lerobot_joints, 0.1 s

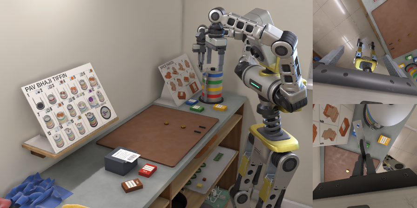R joints 47 135 -49 98 120 -92 77, 167 -584 310, 0 0 -100, -98 21 0, 9. L joints 158 13 -130 67 -26 106 -141, 389 109 507, 0 0 -100, 0 -100 0, 110. Torso joints 478. Base. Camera 1001 1452 928, -24 -89 -38, -97 26 0
{"right_j1.pos": 46.8, "right_j2.pos": 134.6, "right_j3.pos": -49.0, "right_j4.pos": 97.7, "right_j5.pos": 119.5, "right_j6.pos": -92.5, "right_j7.pos": 76.8, "right_grip.pos": 8, "left_j1.pos": 157.9, "left_j2.pos": 12.8, "left_j3.pos": -129.7, "left_j4.pos": 66.9, "left_j5.pos": -25.9, "left_j6.pos": 106.1, "left_j7.pos": -141.0, "left_grip.pos": 100, "t1.pos": 477.6, "forward.pos": 0.0, "left.pos": 0.0, "turn_left.pos": 0.0}

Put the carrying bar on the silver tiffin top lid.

{"right_j1.pos": 45.6, "right_j2.pos": 136.7, "right_j3.pos": -51.4, "right_j4.pos": 88.9, "right_j5.pos": 120.2, "right_j6.pos": -94.6, "right_j7.pos": 80.5, "right_grip.pos": 0, "left_j1.pos": 157.9, "left_j2.pos": 12.8, "left_j3.pos": -129.8, "left_j4.pos": 66.9, "left_j5.pos": -25.9, "left_j6.pos": 106.1, "left_j7.pos": -141.0, "left_grip.pos": 100, "t1.pos": 477.6, "forward.pos": 0.0, "left.pos": 0.0, "turn_left.pos": 0.0}
